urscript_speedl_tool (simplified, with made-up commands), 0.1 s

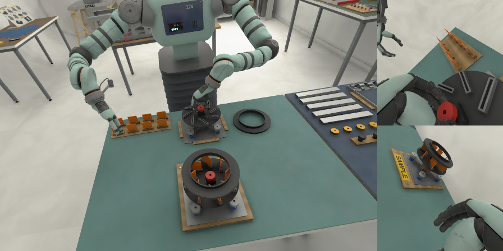R -320 472 532, 0 100 0, 60 0 -80, 42, tips 13 12 104, 20 66 105, 6 67 105. L 0 528 689, 0 100 0, 95 0 30, 22, tips 12 -22 104, 20 -57 105, 6 -56 105. Base. Camera 644, -7 67 74, 99 10 0

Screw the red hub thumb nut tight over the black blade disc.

right: speedl(in_tool([0.000, 0.000, 0.000, 0.00, 0.00, 0.00]), a=5)
right: rq_move(124)
right: set_thumb([0.000, 0.000, 0.000])
right: set_index([0.000, 0.000, 0.000])
right: set_middle([0.000, 0.000, 0.000])
left: speedl(in_tool([0.000, 0.000, 0.000, 0.00, 0.00, 0.00]), a=5)
left: rq_move(233)
left: set_thumb([0.000, 0.000, 0.000])
left: set_index([0.000, 0.000, 0.000])
left: set_middle([0.000, 0.000, 0.000])
set_base([0.000, 0.000, 0.00])
